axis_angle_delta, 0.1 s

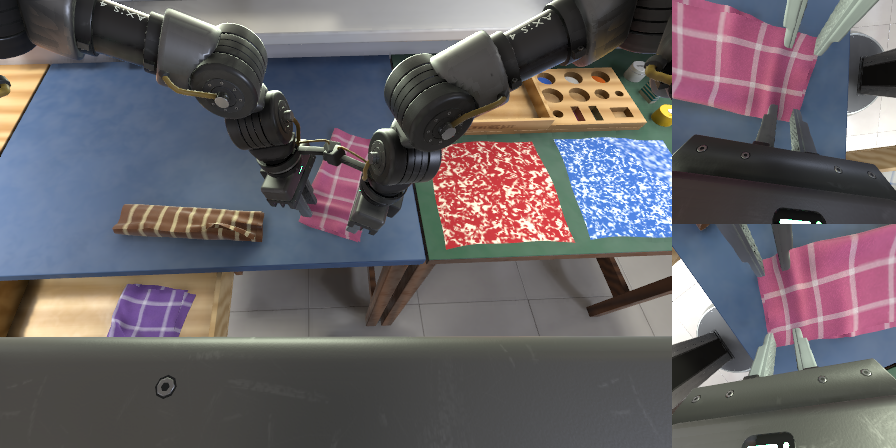R 411 -36 816, 8 25 -97, 96 -28 1, 25. L 442 53 816, -7 -25 -97, -96 28 -1, 19. Base. Head 0 62. Camera 115 0 1355, 47 0 -88, 0 -100 0

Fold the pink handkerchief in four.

right position: 0.2 -0.1 -0.8; rotation: 0.19 0.98 0.09 0.5; gripper: 3.1
left position: 0.2 0.0 -0.7; rotation: -0.32 0.95 -0.03 0.5; gripper: 3.0
base: 0.0 0.0 0.0
head: -0.2 0.0
